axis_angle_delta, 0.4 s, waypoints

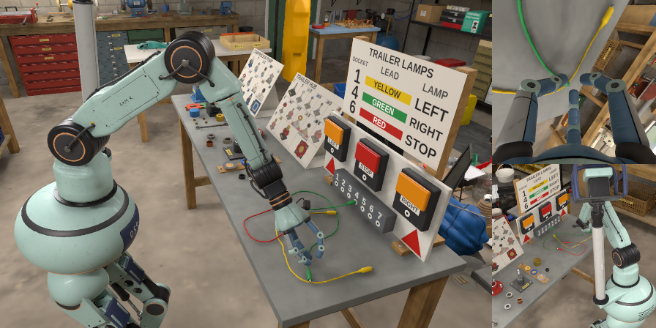R 589 -146 869, 49 -49 -73, 23 -73 64, 23, tips 0 -20 147, 17 9 146, -17 10 147. Base. Camera 430 -835 1545, -2 87 -50, 100 2 1

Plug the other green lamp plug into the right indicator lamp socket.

position: 0.0 0.5 -0.3; rotation: -0.02 -0.41 -0.91 26.0; gripper: 2.4; thumb: 0.0 -0.1 -0.1; index: 0.1 0.1 0.1; middle: 0.0 0.0 0.0
base: 0.0 0.0 0.0
